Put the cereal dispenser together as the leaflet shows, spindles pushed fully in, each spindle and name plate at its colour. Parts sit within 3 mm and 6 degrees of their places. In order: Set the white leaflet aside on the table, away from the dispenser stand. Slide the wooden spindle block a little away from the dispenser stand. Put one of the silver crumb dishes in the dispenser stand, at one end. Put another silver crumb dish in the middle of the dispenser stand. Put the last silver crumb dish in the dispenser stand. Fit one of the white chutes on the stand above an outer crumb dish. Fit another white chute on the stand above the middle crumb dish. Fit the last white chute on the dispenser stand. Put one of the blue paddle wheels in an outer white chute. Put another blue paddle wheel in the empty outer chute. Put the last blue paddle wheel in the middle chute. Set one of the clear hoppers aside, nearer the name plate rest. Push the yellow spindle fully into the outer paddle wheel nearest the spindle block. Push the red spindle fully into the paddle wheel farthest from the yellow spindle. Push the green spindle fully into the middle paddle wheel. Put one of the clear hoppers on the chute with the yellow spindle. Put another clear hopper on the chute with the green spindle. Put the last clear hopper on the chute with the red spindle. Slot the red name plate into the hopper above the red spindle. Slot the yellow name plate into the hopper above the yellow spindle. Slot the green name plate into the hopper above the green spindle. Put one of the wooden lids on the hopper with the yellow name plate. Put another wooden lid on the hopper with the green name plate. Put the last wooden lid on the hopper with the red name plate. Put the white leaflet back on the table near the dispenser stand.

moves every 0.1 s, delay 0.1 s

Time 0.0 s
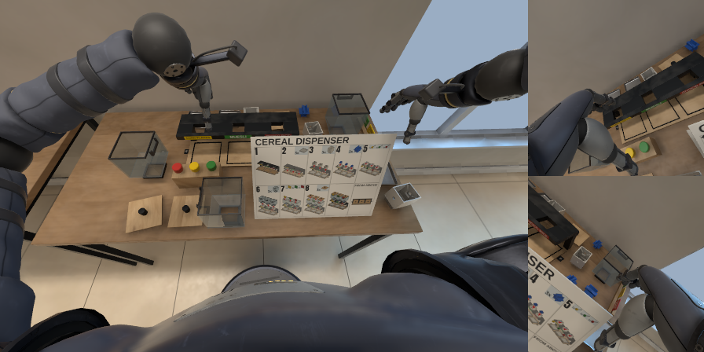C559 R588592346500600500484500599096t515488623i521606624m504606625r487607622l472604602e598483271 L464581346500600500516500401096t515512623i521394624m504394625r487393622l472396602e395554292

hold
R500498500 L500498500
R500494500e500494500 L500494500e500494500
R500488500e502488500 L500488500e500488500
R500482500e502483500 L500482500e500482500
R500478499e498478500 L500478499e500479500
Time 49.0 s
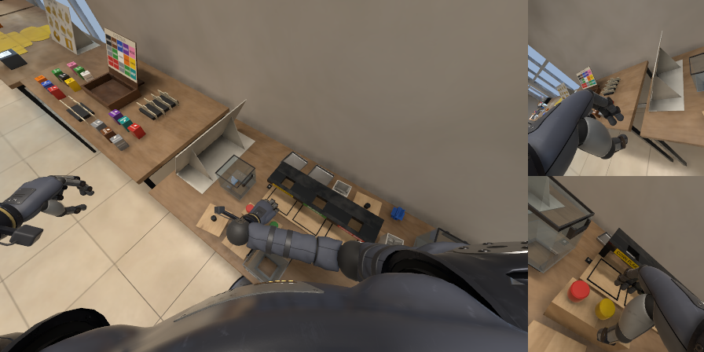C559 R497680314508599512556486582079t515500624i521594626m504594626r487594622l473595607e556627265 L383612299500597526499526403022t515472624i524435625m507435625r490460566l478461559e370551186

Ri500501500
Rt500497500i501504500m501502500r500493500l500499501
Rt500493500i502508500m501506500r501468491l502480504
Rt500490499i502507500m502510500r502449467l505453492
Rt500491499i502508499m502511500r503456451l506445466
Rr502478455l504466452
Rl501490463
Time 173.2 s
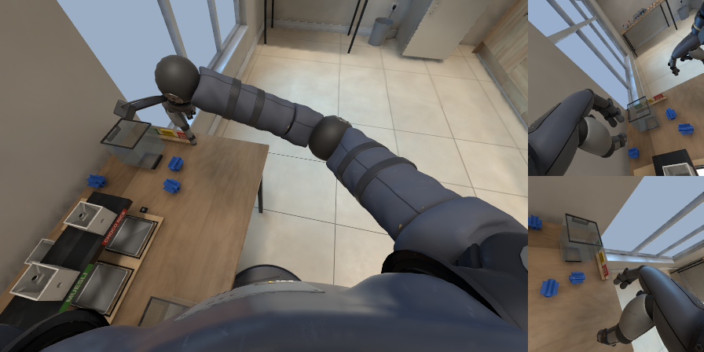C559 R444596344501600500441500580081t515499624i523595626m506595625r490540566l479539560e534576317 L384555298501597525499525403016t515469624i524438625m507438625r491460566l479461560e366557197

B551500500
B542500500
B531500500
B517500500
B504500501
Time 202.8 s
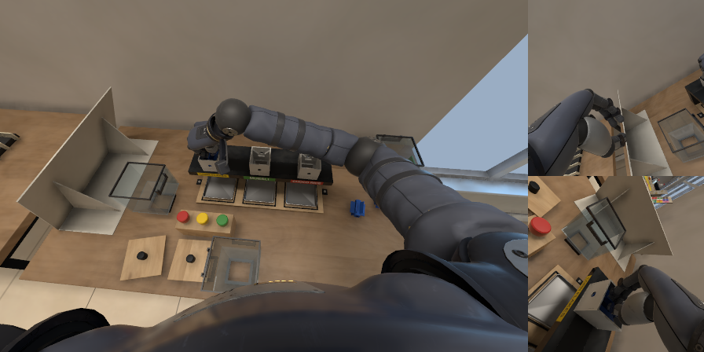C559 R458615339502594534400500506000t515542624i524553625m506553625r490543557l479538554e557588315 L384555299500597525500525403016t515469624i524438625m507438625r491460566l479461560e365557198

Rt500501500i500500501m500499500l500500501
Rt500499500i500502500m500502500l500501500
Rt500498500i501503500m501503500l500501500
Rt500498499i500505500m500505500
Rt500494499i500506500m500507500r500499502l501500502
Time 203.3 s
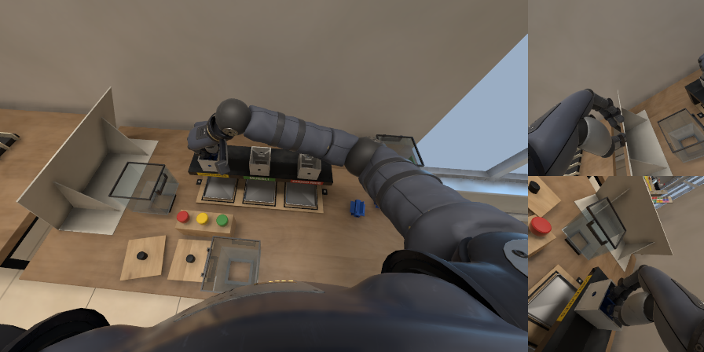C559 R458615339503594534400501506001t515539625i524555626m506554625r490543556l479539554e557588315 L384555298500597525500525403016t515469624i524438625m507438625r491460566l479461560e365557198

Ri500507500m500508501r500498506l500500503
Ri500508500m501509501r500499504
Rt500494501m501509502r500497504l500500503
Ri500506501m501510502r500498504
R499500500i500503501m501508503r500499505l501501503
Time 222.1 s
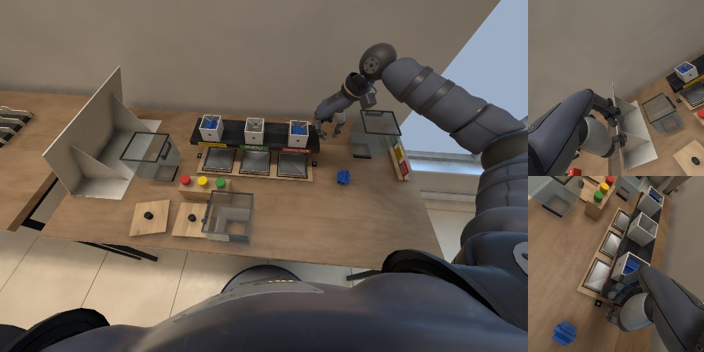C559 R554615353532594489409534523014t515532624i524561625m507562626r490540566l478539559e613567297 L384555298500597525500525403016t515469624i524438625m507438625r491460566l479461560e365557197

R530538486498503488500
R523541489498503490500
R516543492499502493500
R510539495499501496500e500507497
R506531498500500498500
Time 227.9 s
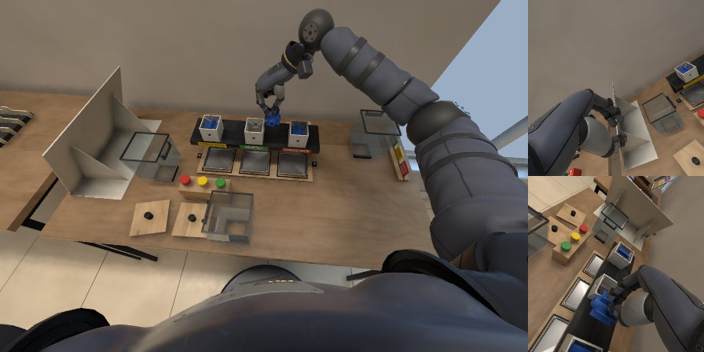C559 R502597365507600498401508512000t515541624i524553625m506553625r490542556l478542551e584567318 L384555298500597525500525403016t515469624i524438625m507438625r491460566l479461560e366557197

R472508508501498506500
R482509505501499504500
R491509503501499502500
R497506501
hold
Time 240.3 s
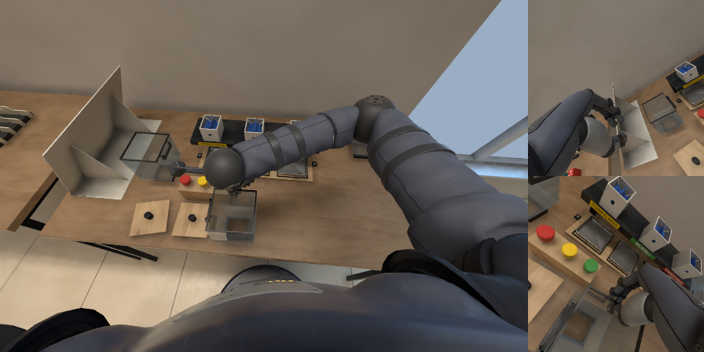C559 R480622310499598479506521598000t516541624i524553624m507554625r491540560l479539554e555568323 L384555298500597525500525403016t515469624i524438625m507438625r491460566l479461560e366557197

R544496514499487500500e558486494
R548498515499485500500e563486487
R549499515499485500500r500501499l500501499e565487480
R549499515499485500500e563485474
R549499515499485500500e561486468
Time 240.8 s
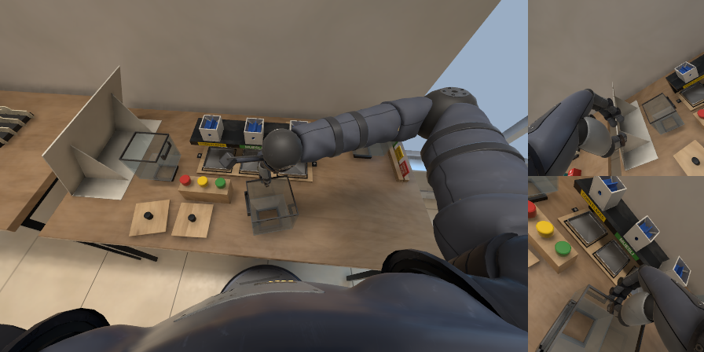C559 R504620317504598479481522596000t516541624i524553624m507554625r490541557l478540552e586561318 L384555298500597525500525403016t515469624i524438625m507438625r491460566l479461560e365557197

R550499515499485500500r500501499l500501499e555487463
R550499515500485499500e551487460
R549499515500485499500e544487459
R549499515499485500500
R549499515499485500500
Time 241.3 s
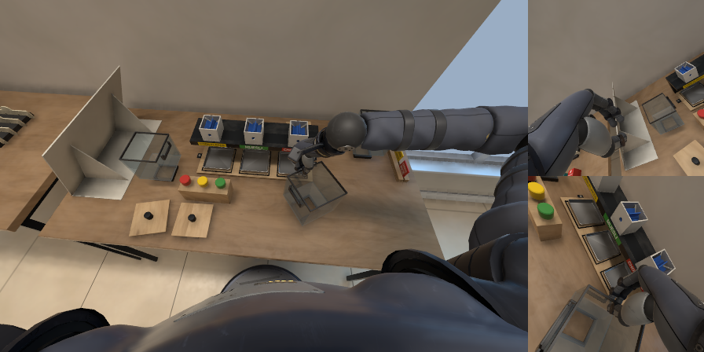C559 R531620326510598481455522586000t516541624i524553624m507554625r490542556l478542551e616553297 L384555298500597525500525403016t515469624i524438625m507438625r491460566l479461560e365557197

R549499515500484499500
R549499515500484499500
R548499515499485499500
R546499514499486499500
R541500513500487499500
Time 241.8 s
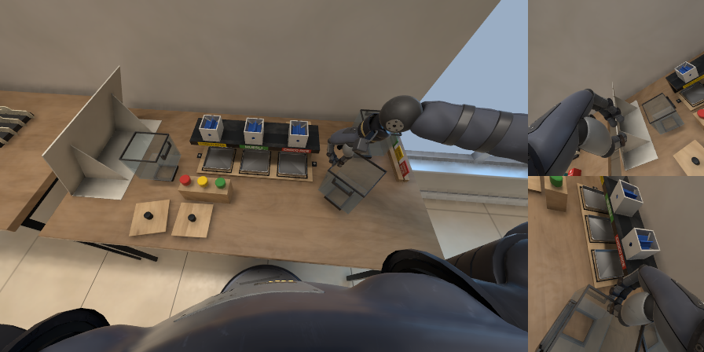C559 R558620334515597483432523570000t516541624i524553624m507554625r490542556l478542551e629550278 L384555298500597525500525403016t515469624i524438625m507438625r491460566l479461560e365557197

R534502510500489499500
R525504507500491499500
R515507504500494499500
R507506502
hold
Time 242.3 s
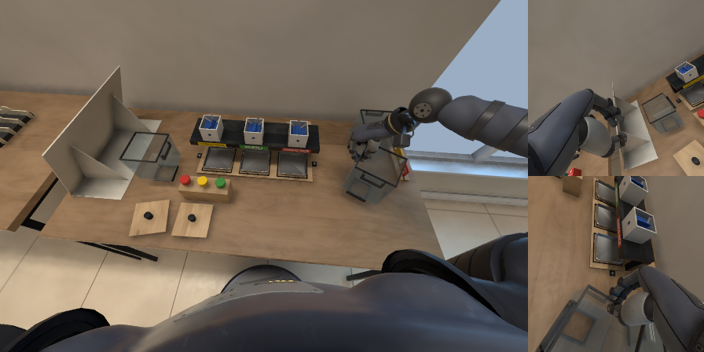C559 R575622340519597487421523557000t516541624i524553624m507554625r490542556l478542551e631550272 L384555298500597525500525403016t515469624i524438625m507438625r491460566l479461560e365557197

hold
R500499500
hold
Rt506536479r500501500l502497503
hold
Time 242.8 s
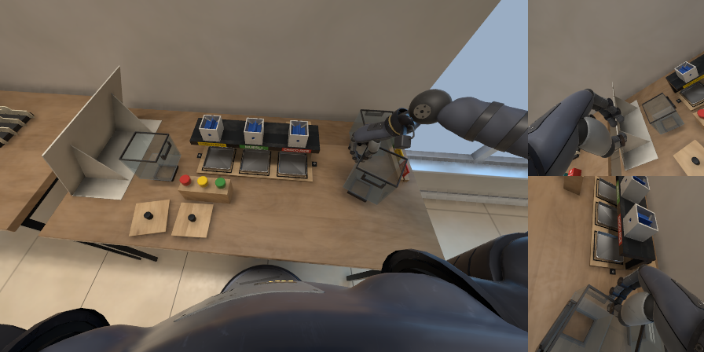C559 R576623340519597487421523556000t516541624i524553624m507554625r490542556l478542551e631550272 L384555298500597525500525403016t515469624i524438625m507438625r491460566l479461560e365557197

hold
Rl501499502
Rl501499501
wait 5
R500502499500500500500
R500505499501500500500
R500506499
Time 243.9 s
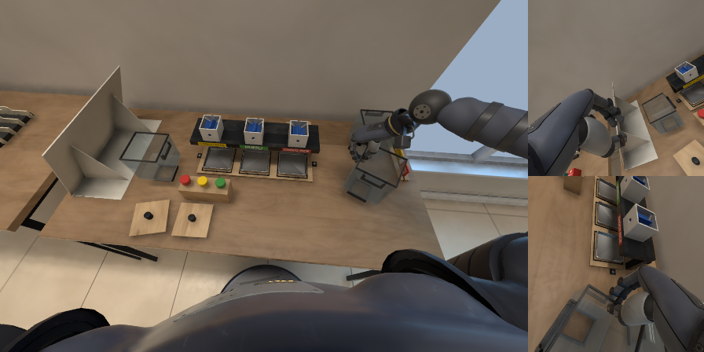C559 R576623340519597487421523556000t516541624i524553624m507554625r490543557l480538554e631550272 L384555298500597525500525403016t515469624i524438625m507438625r491460566l479461560e365557197

R499506499
R499505500
R500503500
hold
hold
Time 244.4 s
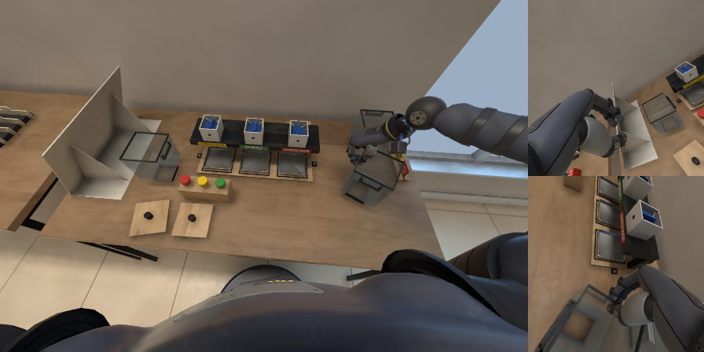C559 R576626340518598488420522557000t516541624i524553624m507554624r490543557l480538554e631551272 L384555298500597525500525403016t515469624i524438625m507438625r491460566l479461560e365557197

R500500500
hold
R500501500500500500500t504528486i496487494m498486492l499500500
Rt501510496i499495498m499495497l499500500
Rt500499500i500501500m499501500l501500500
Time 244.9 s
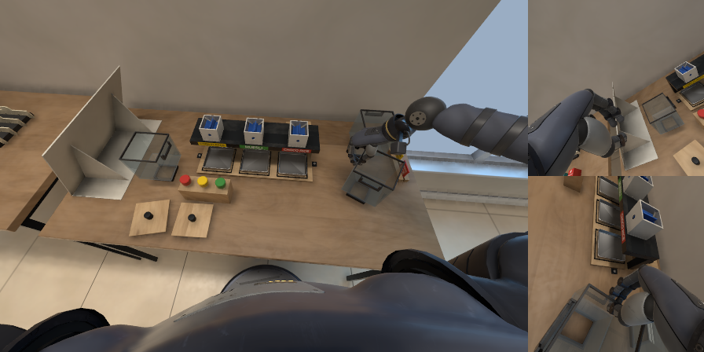C559 R575627340518598488420522557000t516541624i524553624m507554624r490543557l479538554e631551272 L384555298500597525500525403016t515469624i524438625m507438625r491460566l479461560e365557197

Rt499498500i501502500m499502500l501500500
Rt500498500i500504500m500504500
Rt500497500i500504500m500505500
Rt500492500i500507501m499507501r500498503l500500503
Rt499491500m499506501r500499503
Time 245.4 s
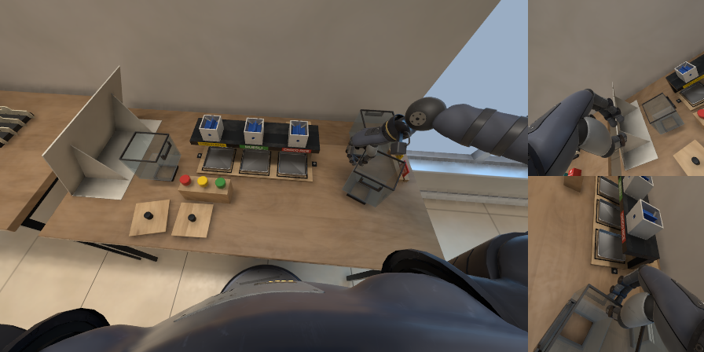C559 R576627340519598488421522557007t516536624i525558624m507558624r490543556l479538554e631551272 L384555298500597525500525403016t515469624i524438625m507438625r491460566l479461560e365557197

Rt499492500i499504501r500498507
Rt499497500i499502500
R500499500t500501500r500500504l500500501
R500495500r500500502l500500501
R500490500t500502500r500500502
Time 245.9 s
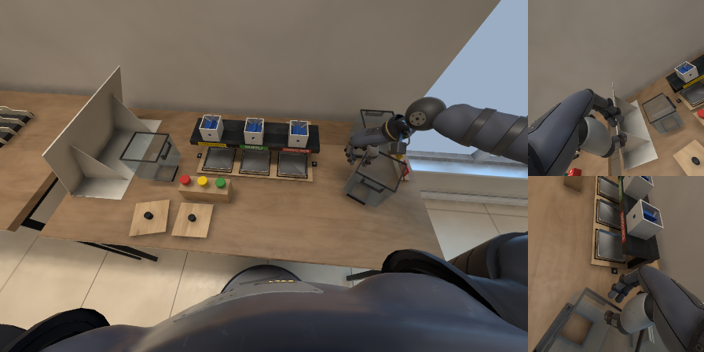C559 R576626340519598488421522557019t515529624i524563625m506563625r490541564l479538557e631550272 L384555298500597525500525403016t515469624i524438625m507438625r491460566l479461560e365557197

R500485500l500501501
R500481500
R500479500l500501501
R500482500
R500489500r500499501
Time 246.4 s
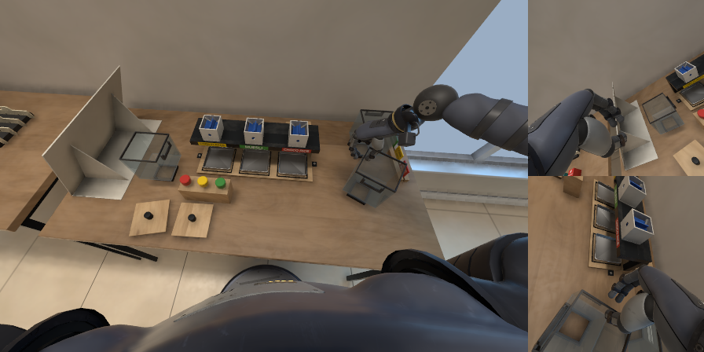C559 R576618340519598488420522557018t515530624i524563625m506563625r490541565l478539559e632549270 L384555298500597525500525403016t515469624i524438625m507438625r491460566l479461560e365557197

hold
hold
R500500500
R499500500500499500500t500496500i500505500m500505500
R494498499500497501500t500487500i500513500m500513500
R487497499500495501500t500486500i500515500m500515500
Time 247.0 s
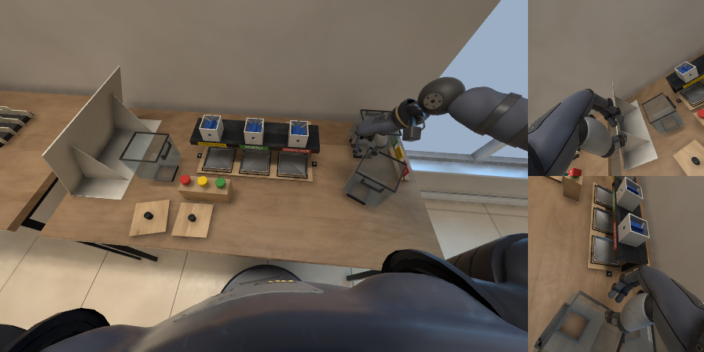C559 R575615340519598488420522556019t515530624i524564625m506564625r490540566l478539559e632549270 L384555298500597525500525403016t515469624i524438625m507438625r491460566l479461560e365557197

R478498498501492501500t500489500
R469499497501490501500e494498517
R460501496501487501500m500501500e490499524
R454503495501484502500e487501528
R451505494501482503500e484502531
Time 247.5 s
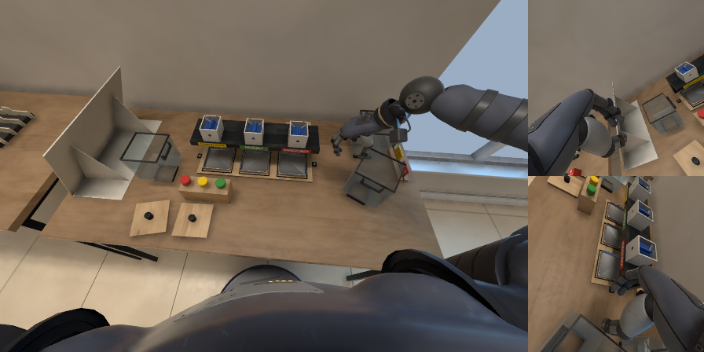C559 R559615338518598493410519539048t515515624i524579625m506579625r490540566l478539559e627549281 L384555298500597525500525403016t515469624i524438625m507438625r491460566l479461560e365557197

R451505495501482503500e481503532
R451506495501483502500
R451506495501483503500
R451506495501483503500
R452506495500483503500
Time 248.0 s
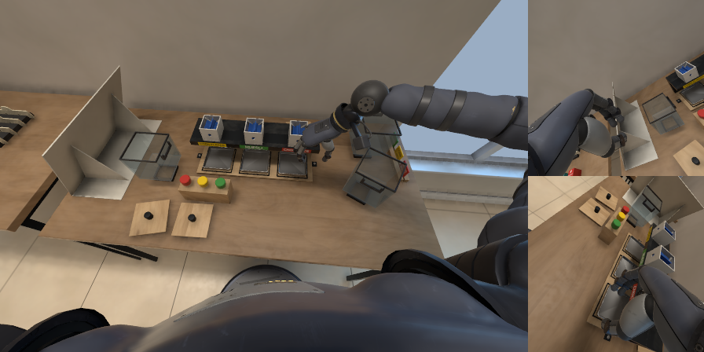C559 R531618336514599501401514507048t515515624i524579625m506579625r490540566l478539559e614552299 L384555298500597525500525403016t515469624i524438625m507438625r491460566l479461560e365557197

R452506495500482503500e466507531
R452506495500483503500e462507530
R451506495500483503500e461509527
R451506495500483503500e458509525
R452505496500483502500
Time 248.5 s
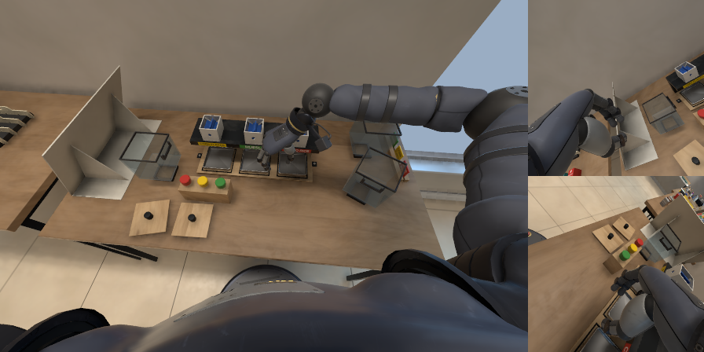C559 R504622333509600504404509474048t515515624i524579625m506579625r490540566l478539559e593557315 L384555298500597525500525403016t515469624i524438625m507438625r491460566l479461560e366557197

R452505496499483502500
R451506495499483503500
R452506495499483503500
R452506495499482503500e447510509
R452506496499483503500
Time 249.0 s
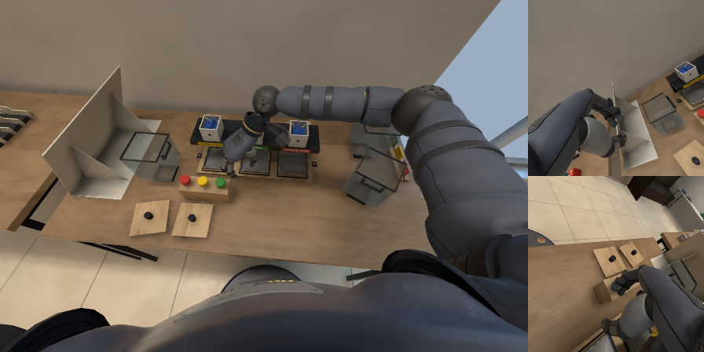C559 R480625331504600504416505447048t515515624i524579625m506579625r490540566l478539559e571563322 L384555298500597525500525403016t515469624i524438625m507438625r491460566l479461560e366557197

R453505496499484502500
R456505496499484502500
R463504497500486502500
R471504497500490501500
R480502498500493501500
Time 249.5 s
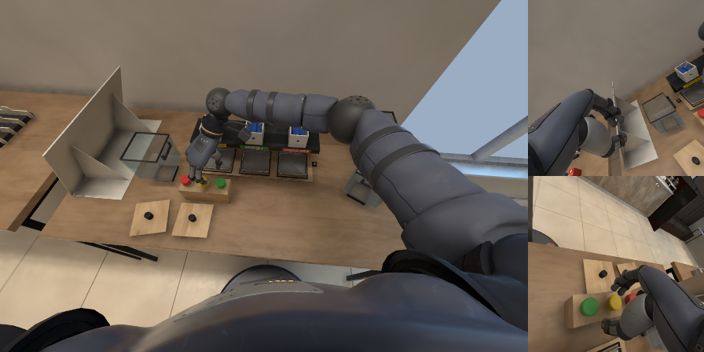C559 R455628328498600502436501423048t515515624i524579625m506579625r490540566l478539559e542568322 L384556298500597525500525403016t515469624i524438625m507438625r491460566l479461560e366557197

R487501499500495501500
R493501500
hold
R501500500500500500500
hold
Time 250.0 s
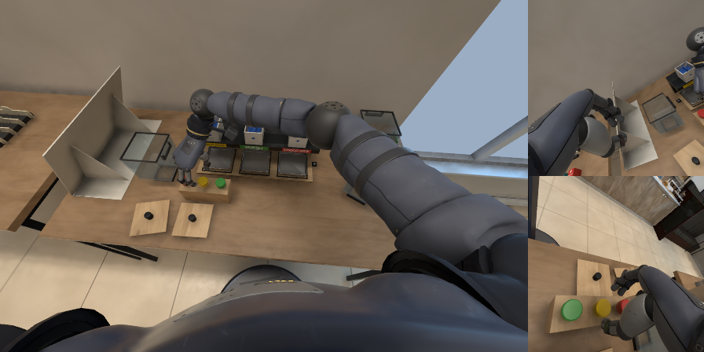C559 R448629328497600502442500418048t515515624i524579625m506579625r490540566l478539559e532569320 L384555298500597525500525403016t515469624i524438625m507438625r491460566l479461560e366557197

hold
R500504501e500499500
R500509500e497501500
R500512500
R500514500
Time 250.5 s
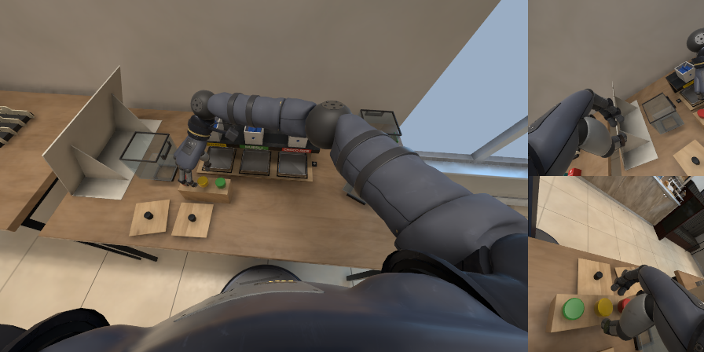C559 R448631328498600502442500418048t515515624i524579625m506579625r490540566l478539559e531570319 L384555298500597525500525403016t515469624i524438625m507438625r491460566l479461560e366557197

R500514500
R500513500
R500510500
R500507500
hold
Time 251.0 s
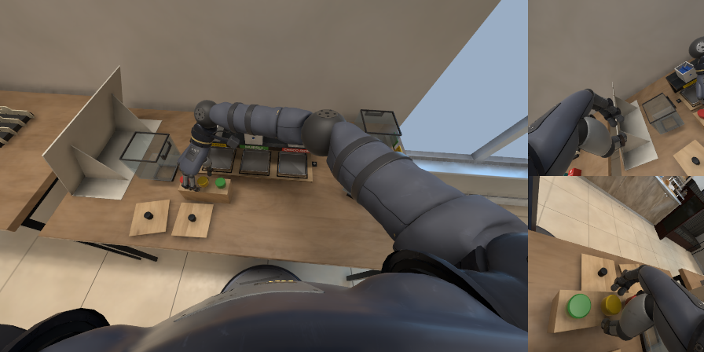C559 R448638328498600501442500418048t515515624i524579625m506579625r490540566l478539559e530573318 L384555298500597525500525403016t515469624i524438625m507438625r491460566l479461560e366557197

hold
hold
Rt500506500i500495500m500495500
hold
Rm500495500
Rt500505500i500495500m500495500
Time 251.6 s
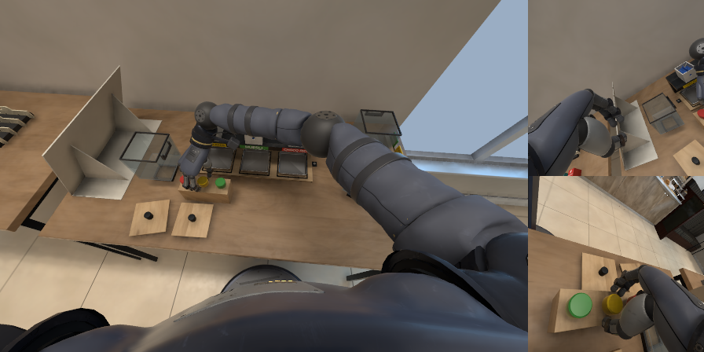C559 R448638328497600502442500418041t515519625i524575625m506575625r490540566l478539559e530573318 L384555298500597525500525403016t515469624i524438625m507438625r491460566l479461560e366557197

Rt500504500i500495500m500495500
Rt500504500m500495500
Rt500504500i500495500m500495500
Rt500505500i500495500m500498500
Rt500500499m500500499
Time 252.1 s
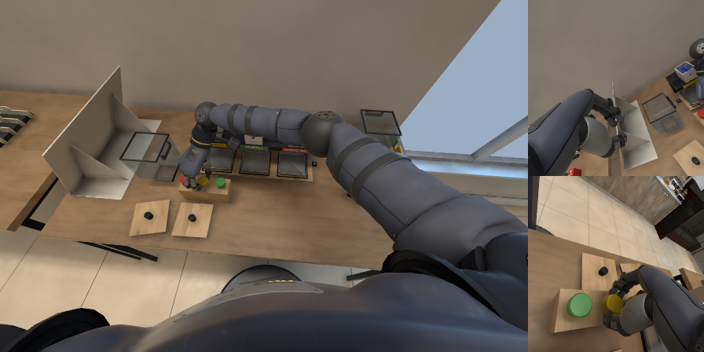C559 R448638328497600502442500418029t515524625i524568626m506568626r490540566l478539559e530573318 L384555298500597525500525403016t515469624i524438625m507438625r491460566l479461560e366557197

Rt500508498i499497499m500496498r500500499
Rt502522493i499491497m500489496r500500497l501501498
Rt504535487i498485495m499484494
R500498500t504537485i498483494m499483493r500500497l501501497
R500494500t504535486r500500497
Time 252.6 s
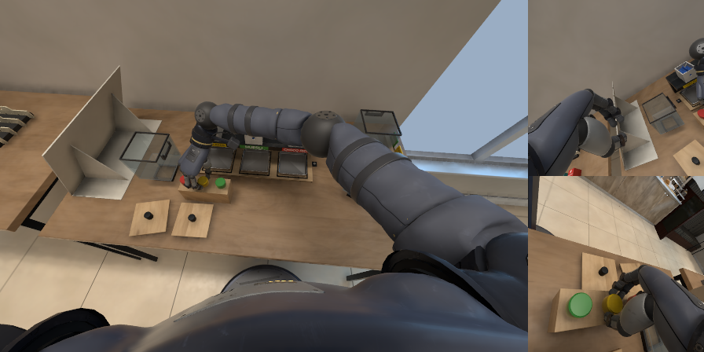C559 R448638328498600502442500418026t515527624i524567625m505567625r491540563l479540557e530573318 L384555298500597525500525403016t515469624i524438625m507438625r491460566l479461560e366557197

R500486500m500483493l500500498
R500477500r500500497l500500498
R500468500r500500497l500500498e505482507
R500460499e505477508
R501460499503501500500r500501497l500501498e509477508
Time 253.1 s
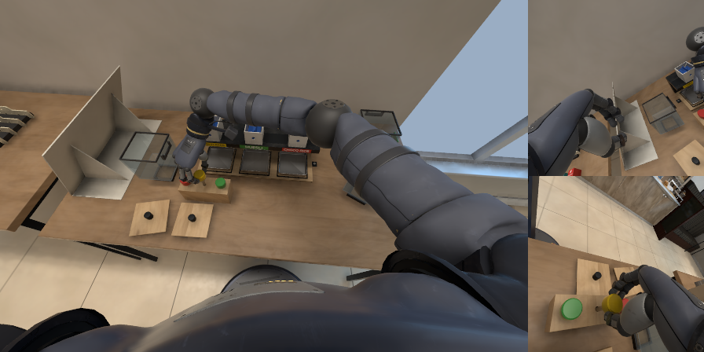C559 R448626328497600502442500418025t515527624i524567625m506567625r491540560l479540554e532568320 L384555298500597525500525403016t515469624i524438625m507438625r491460566l479461560e366557197

R501466499508501500500e510475508
R501478499513501500500e513477506
R501491499516502500500r499501499l500501498
R501499498517502501500
R501502498518502501500
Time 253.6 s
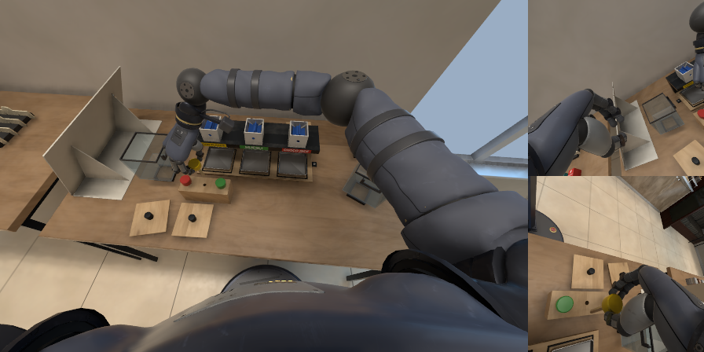C559 R448614328497596526440520423025t515527624i524567625m506567625r490541557l478542551e539555324 L384556298500597525500525403016t515469624i524438625m507438625r491460566l479461560e366557197

R501503499518502500500i497483494r500501499
R501504499517501500500
R501505498517501500500e498483501
R501504498517502500500
R501504499517502500500
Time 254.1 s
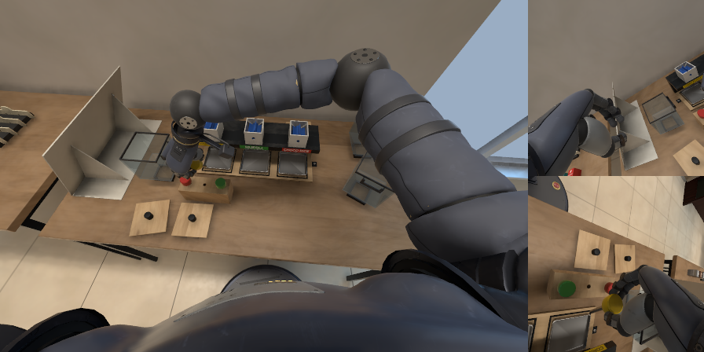C559 R449615329499584554438542434026t515527624i524567625m506567625r490542556l478542551e539548324 L384555298500597525500525403016t515469624i524438625m507438625r491460566l479461560e366557197

R501504499518502500500
R501505498518502499500
R500505499517501499500
R500505499517501499500e487506497
R501505500518502499500e489517498
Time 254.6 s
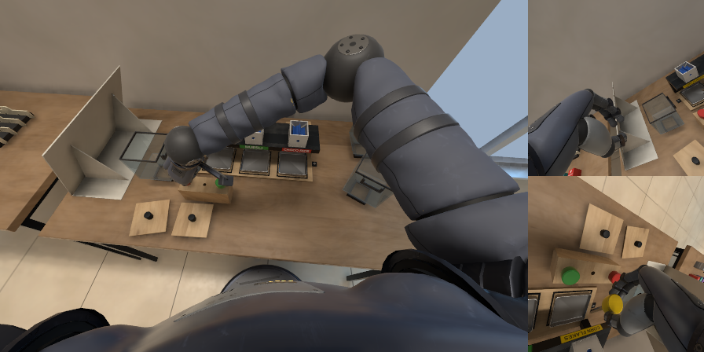C559 R449617329501561579436561453026t515527624i524567625m506567625r490542556l478542551e534542323 L384555298500597525500525403016t515469624i524438625m507438625r491460566l479461560e366557197

R501506500518502499500e490523497
R501505500518502499500e489524496
R500505500518502499500e488522495
R500505501518502499500e488522494
R500506501517501499500e489524493
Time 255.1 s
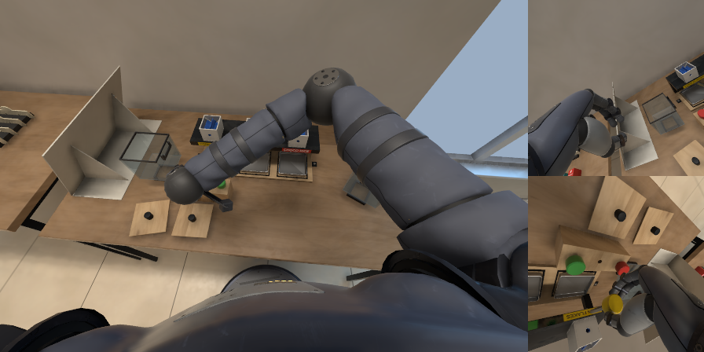C559 R450619330506528596436575482026t515527624i524567625m506567625r490542556l478542551e526556320 L384555298500597525500525403016t515469624i524438625m507438625r491460566l479461560e366557197

R501506503516501498500e491523493
R501505505515502498500e494524493
R502505507513501499500e498523494
R501504509509501499500e502518496
R502503511506501499500e504513498
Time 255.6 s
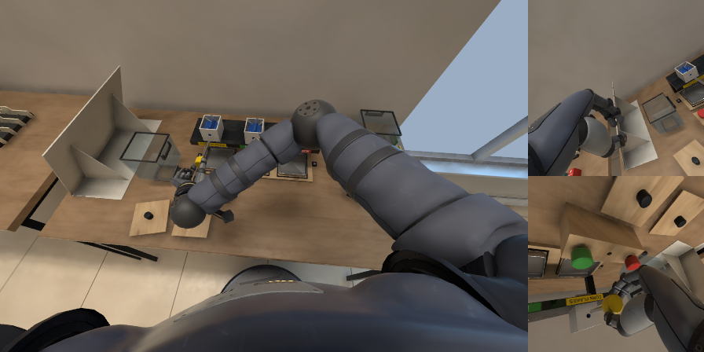C559 R450621333508505600438578502026t515527624i524567625m506567625r490542556l478542551e524567318 L384555298500597525500525403016t515469624i524438625m507438625r491460566l479461560e366557197

R502502509e505507500
R501501504
hold
hold
Rt503534486r500501500l501498503
hold
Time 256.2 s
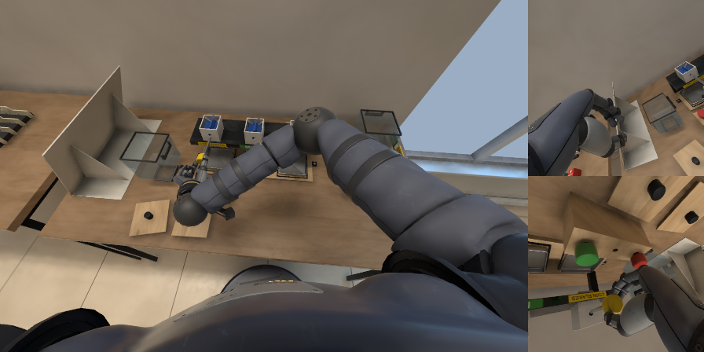C559 R451622336509501600438579505026t515527624i524567625m506567625r490542556l478542551e525570317 L384555298500597525500525403016t515469624i524438625m507438625r491460566l479461560e366557197

R500500501501500500500l501498502
Rl501498502
hold
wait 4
R500499501501498500500
R500499504502497500500e507505501
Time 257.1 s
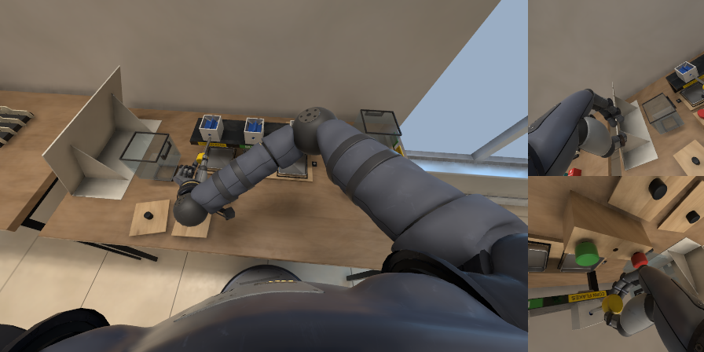C559 R450622336509500600438578506026t515527624i523567625m506567625r490543556l479538554e525570317 L384555298500597525500525403016t515469624i524438625m507438625r491460566l479461560e366557197

R501499506e508509500
R502500506e507508500
R501499507e507506500
R501498509499500501500e508507500
R501498511498500501500e510507501
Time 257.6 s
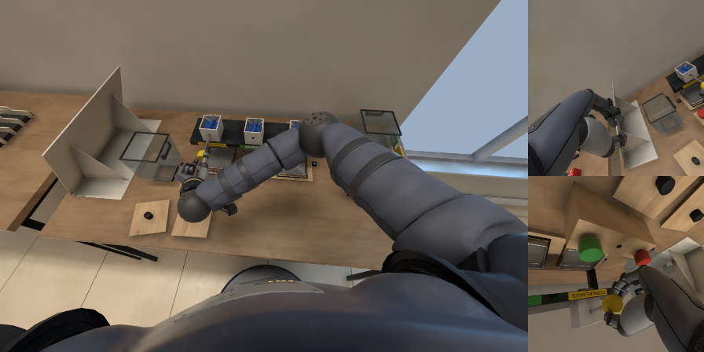C559 R450621339507498600438578505026t515527624i523567625m506567625r490543556l479538554e528573317 L384555298500597525500525403016t515469624i524438625m507438625r491460566l479461560e366557197

R502498515498500500500e512508501
R503499515e509505501
Re505501501
hold
hold
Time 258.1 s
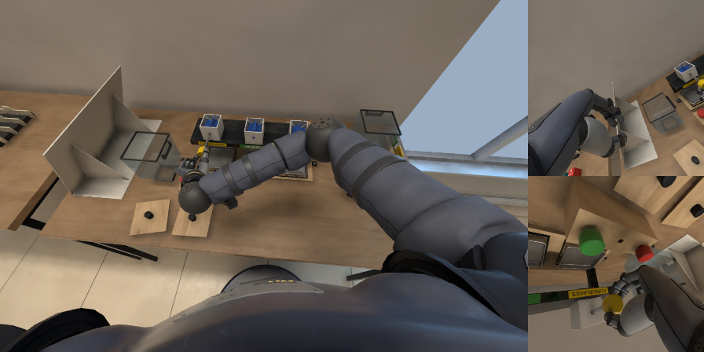C559 R450620342506501600438578503025t515527624i524567625m506567625r490543556l479538554e532577318 L384555299500597526500526403016t515469624i524438625m507438625r491460566l479461560e366557198

R502498514498501500500e508503501
R503496522496501500500e513506501
R505498527e512503502
R505500529
R505501530
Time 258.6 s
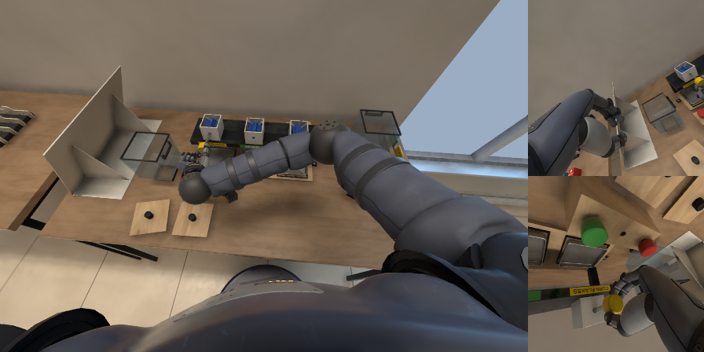C559 R451619348506505600437578500025t515527624i524567625m506567625r490543556l479538554e535579318 L384555299500597526500526403016t515469624i524438625m507438625r491460566l479461560e365557198

R505500529
R504500527
R504500525
R504500522
R503499518
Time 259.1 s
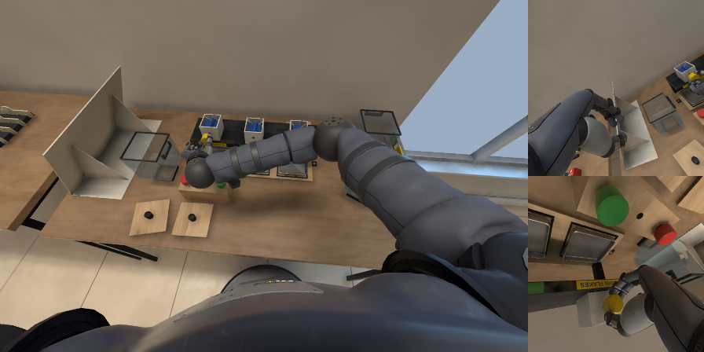C559 R452620357506505600438578500025t515527624i524567625m506567624r490543556l479538554e537577319 L384555299500597526500526403016t515469624i524438625m507438625r491460566l479461560e365557198

R502499514
hold
hold
hold
R502500507502501504500
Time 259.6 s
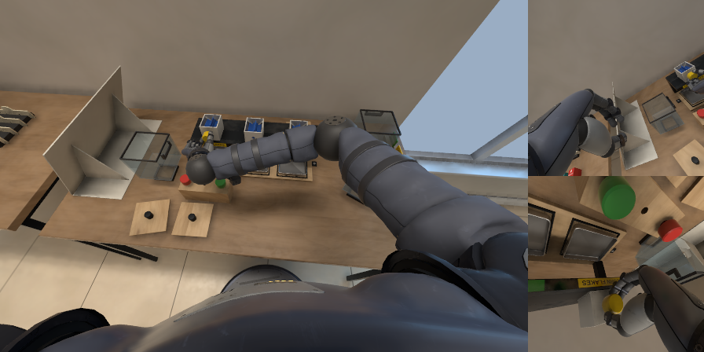C559 R452620359506505600438578500025t515527624i524567625m506567624r490543556l479538554e537577319 L384555299500597526500526403016t515469624i524438625m507438625r491460566l479461560e365557198

R502501503503501508500
R502501502503501510500
R501501501503501510500
R501502501503501510500
R501502500502500510500
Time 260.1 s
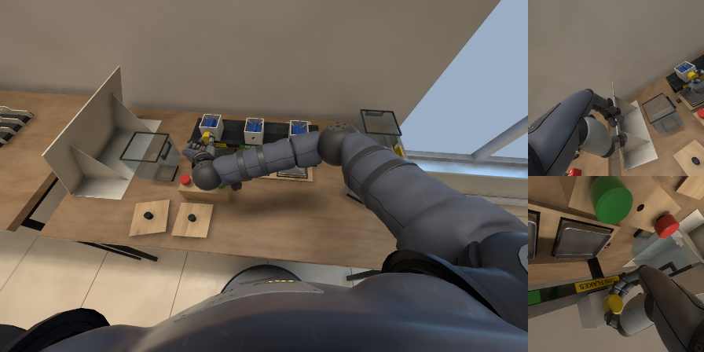C559 R452620357507502600426568504025t515527624i524567625m506567625r490543556l479538554e540581318 L384555299500597525500525403016t515469624i524438625m507438625r491460566l479461560e366557197

R501502500503500510500
R500503499503501510500
R500503499503501509500
R500502499503500509500
Re503502499
